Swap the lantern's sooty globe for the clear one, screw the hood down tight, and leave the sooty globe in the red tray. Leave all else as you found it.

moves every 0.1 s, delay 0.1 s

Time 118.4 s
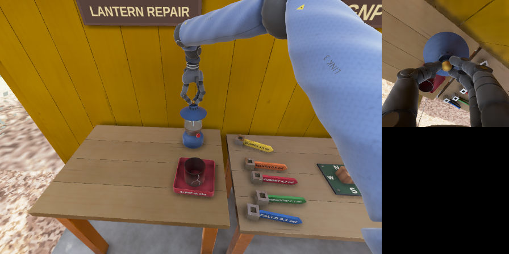C539 R502621457500600500591500542014t500481676i515518678m485517678e555507359

R498501500501541500500
R499501500500548500500
R499501500500552500500
R499501499500553500500
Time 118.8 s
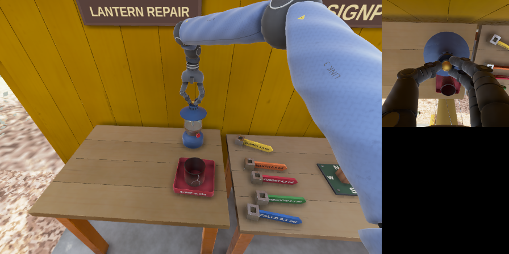C539 R502621457500600500598500481014t500482676i515518678m485517678e556513361

R499501499500553500500
R500501499500553500500
R500501498500553500500t500509497i500490496
R500501498500552500500
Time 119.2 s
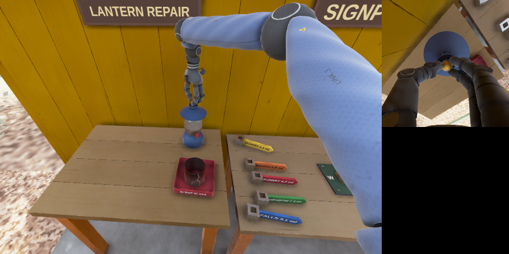C539 R502621458500600500557500418014t500482676i515518678m485517678e559520363

R500501498500551500500
R500501498500549499500e495514502
R499501497500548499500e494508501
R499501497500548500500e495505501
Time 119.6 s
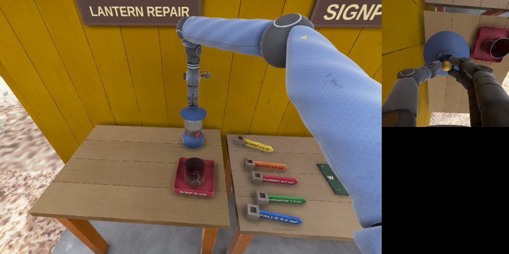C539 R503621458500600500487500401014t500481676i515517677m485517677e560525364

R500501497500548500500e495506501
R500501497500548500500e494507502
R499501497500548500500e495504501
R499501497500548500500e494503501
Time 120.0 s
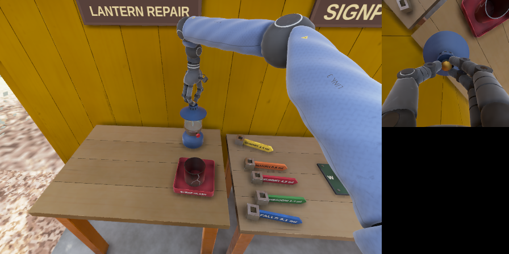C539 R503621457500600500425500433014t500481676i515517677m485517677e561526364

R499501497500548500500
R499501497500548500500e495505501
R499501497500548500500
R498501497500548499500e493504500
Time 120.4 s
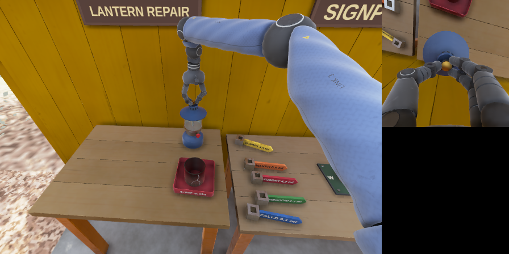C539 R503621457500600500400500498014t500481676i515517677m485517677e561525364

R498501497500548500500e493503501
R498501497500548500500e494504501
R498501497500548500500e495506501
R498501498500548500500e494505501
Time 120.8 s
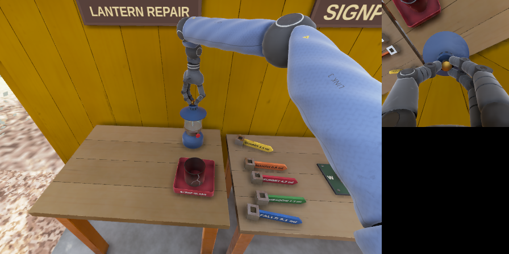C539 R503621456500600500422500563014t500481676i515517677m485517677e561525364

R498501498501548500500e494504502
R497501498501548500500e494505502
R497500498500548500500e493505501
R497500499500548500500e492506501
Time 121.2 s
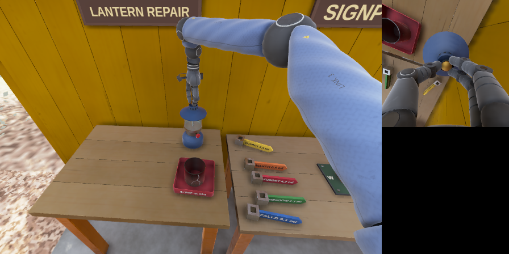C539 R503621456500600500482500598014t500481676i515517677m485517677e561525364

R497500499501548500500e495504501
R498499499501545500500e495504501
R499499499500529500500
R499499499500511500500
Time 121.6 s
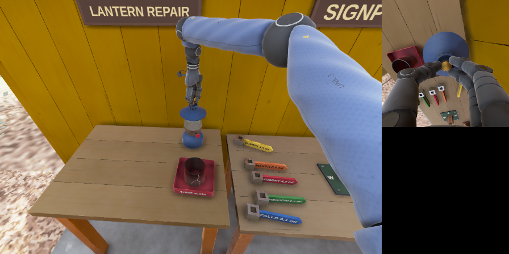C539 R502621456500600500546500589014t500481676i515517677m485517677e561525364

hold
hold
R499499499500499500500t500508497i500494498m500496498e492499500
R499498499500497500500t500503499i500498499m500499499e493497499
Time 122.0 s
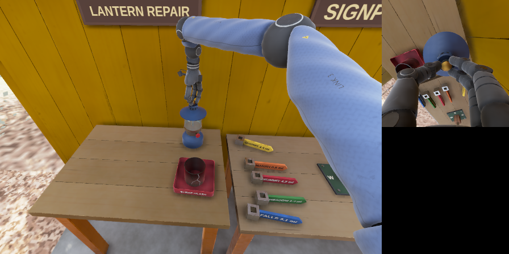C539 R502621456500600499549501587014t500481676i515517677m485517677e561525364

R499498498501494500500t500499500i500501500m500501500e494498501
R499499498501488500500t500498500i500502500m500502500
R500499498500472500500t500497500i500503500m500503500
R500499498500456499500t500496500i500504500m500505500
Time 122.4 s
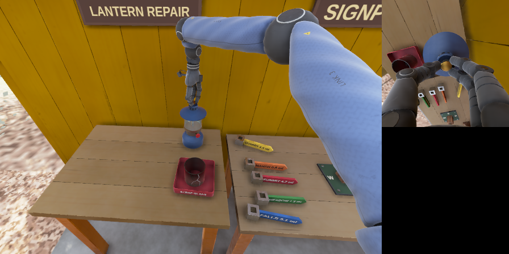C539 R502621456500600500536500593018t500479676i515520677m485518677e561523363

R499498499500448499500t500493500i500508500m500508500e489490497
R500498499500447500500i500506500
R501498499499447500500m500505501e489488496
R501499499500447500500i500501501
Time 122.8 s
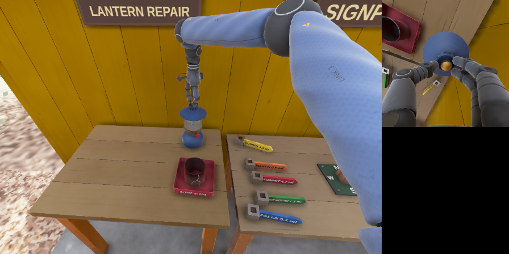C539 R503621456500600500462500592031t500472677i515526677m485525677e560518362

R500498500500446500500
R499499499500446500500e486487496
R499498500500447500500
R499498500500447500500
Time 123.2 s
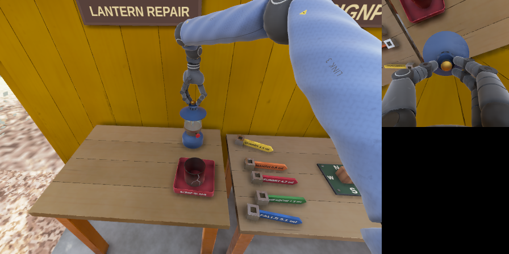C539 R503621456500600500407500537033t500471677i515527678m485527678e557510360

R500498500500447500500
R499498500500447500500e484487494
R498499500500447500500
R498498500500448500500
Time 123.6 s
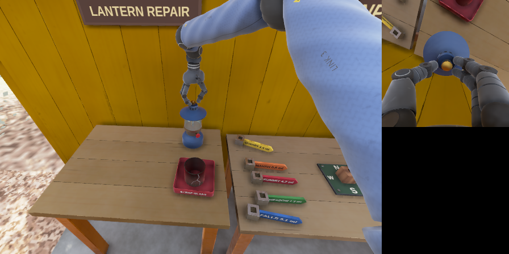C539 R503621457500600500408500460033t500471677i515527678m485527678e552502357

R498499499500449500500
R499498500501451500500
R498499499501452500500
R498498499500452500500
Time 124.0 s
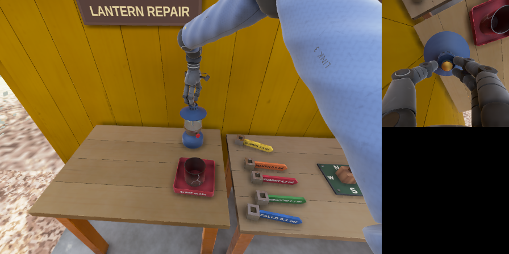C539 R503621457500600500460500408033t500471677i515527678m485527678e547497354

R498498499500452500500
R497499499500452500500
R497499498500452500500
R498498498500451500500
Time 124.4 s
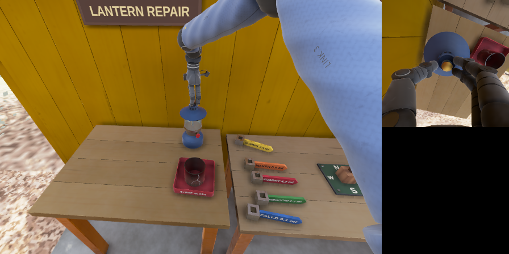C539 R502621457500600500530500405033t500471677i515527678m485527678e547496354

R498498498500451500500
R498498498500452500500
R498499498500452500500
R499499498500452500500
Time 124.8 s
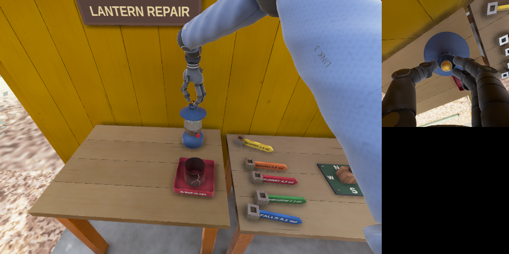C539 R502621457499600500586500448033t500471677i515527678m485527678e547496354

R499499498500452499500
R499499498500452499500
R498498497500451500500
R499498497500451500500
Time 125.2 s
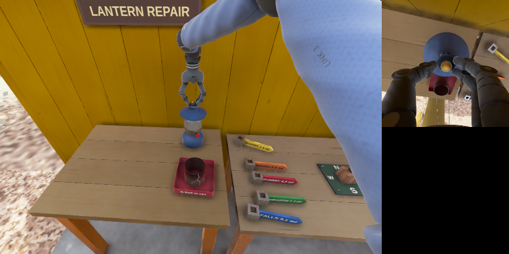C539 R502621457500600500599500517033t500471677i515527678m485527678e547496353

R500498497500452500500
R500500498500461500500
R499500499500479500500
hold
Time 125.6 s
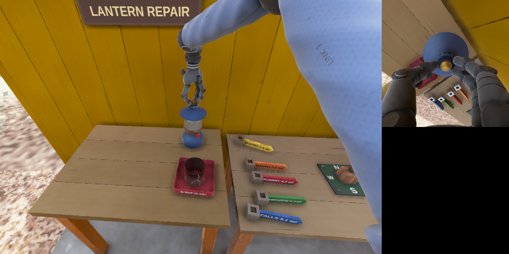C539 R502621456500600500570500571033t500471677i515527678m485527678e547495353

hold
R499498498
Rt500507500i500492500m500492500
R499498498500501500500t500512500i500487500m500487500e499510505
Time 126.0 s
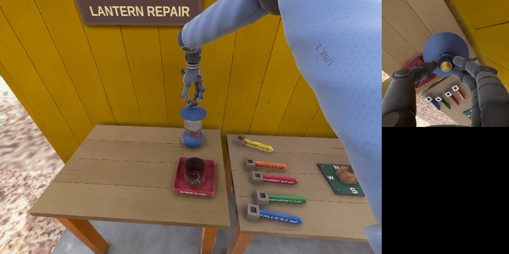C539 R502621456500600500569500572033t500472677i515527678m485527678e547495353

R499499499500502500500t500512500
R499499499500503500500t500502499i500497499m500497499
R499499499500503500500t500504497i500496497m500496497
R499499499500505499500t500509495i500493496m500493496
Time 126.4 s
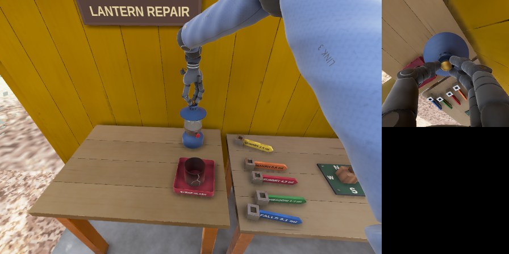C539 R502621456499600500571501570018t500479677i515519679m485519679e548496354

R499499499500510499500t500511496i500492497m500492497
R499499499500518500500e503515507
R499499499500529500500
R499500500500542500500m500492497
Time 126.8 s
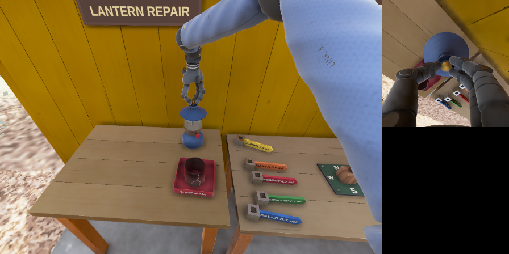C539 R502621456500600500584500554016t500480676i515518678m485519678e549498355

R499500500500549500500
R499500500500552500500
R499500500500552500500
R499500500500552500500
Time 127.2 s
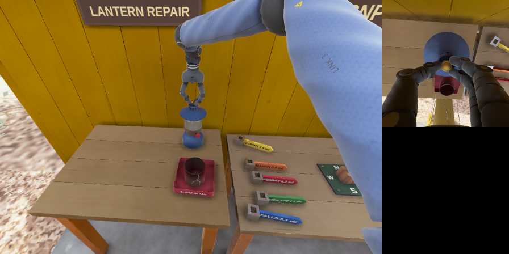C539 R502621457499600500599501485016t500480676i515518678m485519678e553505358

R499500500500552499500
R500500499500552499500
R500500499501552500500
R500500499501552500500
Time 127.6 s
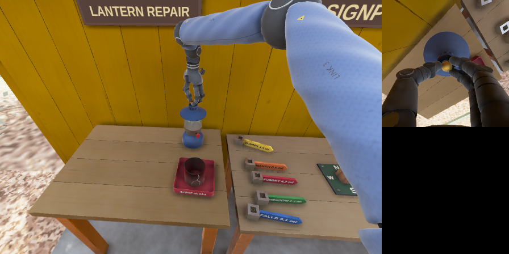C539 R502621457500600500560500420016t500480676i515518678m485519678e556513361

R500500499500552500500
R500500499500552500500
R500500498500552500500
R500500498500552500500
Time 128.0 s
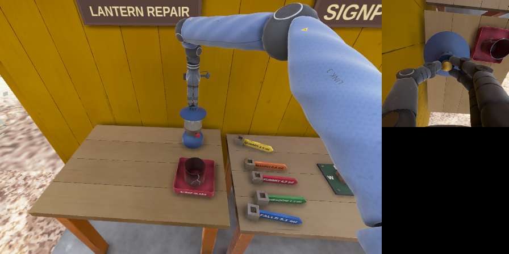C539 R503621457500600501487501401016t500480676i515518678m485519677e560520363

R500500498500551500500
R500500498500549500500e493511503
R500500498500548500500
R499500497500548499500e494505500
